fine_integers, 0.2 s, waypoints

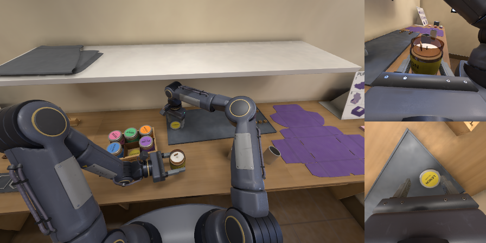R 584 -44 62, 0 0 -100, 66 75 0, 79. L 318 -36 104, 15 -98 -14, -99 -16 0, 66. Base. Head -8 46. Camera 53 -10 635, 68 -9 -73, -13 -99 0
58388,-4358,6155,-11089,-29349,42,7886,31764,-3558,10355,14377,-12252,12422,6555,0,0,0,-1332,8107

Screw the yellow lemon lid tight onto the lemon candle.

60379,-4179,4935,-10729,-29562,23,7886,31753,-3564,10379,14302,-12232,12431,5554,-21,-12,0,-1307,8106
